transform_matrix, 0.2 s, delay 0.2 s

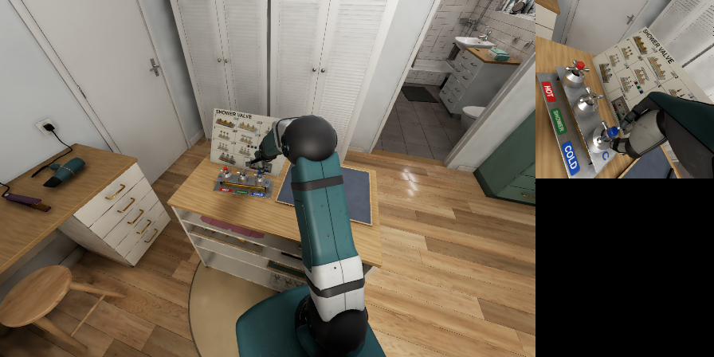R 673 -11 134, 1 -2 -100, 100 -1 1, 13, tips 16 28 125, 16 67 125, 7 44 64. Base. Head -16 46. Camera -7 151 775, 68 -19 -71, -28 -96 0
matrix: 0.014 1.000 0.011 0.673 1.000 -0.014 -0.019 -0.011 -0.019 0.012 -1.000 0.134; gripper: 0.013; thumb: 0.016 0.028 0.125; index: 0.016 0.067 0.125; middle: 0.007 0.044 0.064
base: 0.000 0.000 0.000
head: -0.283 0.801

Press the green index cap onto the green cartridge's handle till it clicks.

matrix: 0.168 0.986 0.000 0.608 0.986 -0.168 -0.011 -0.093 -0.011 0.002 -1.000 0.126; gripper: 0.015; thumb: 0.016 0.025 0.125; index: 0.016 0.068 0.125; middle: 0.007 0.043 0.073
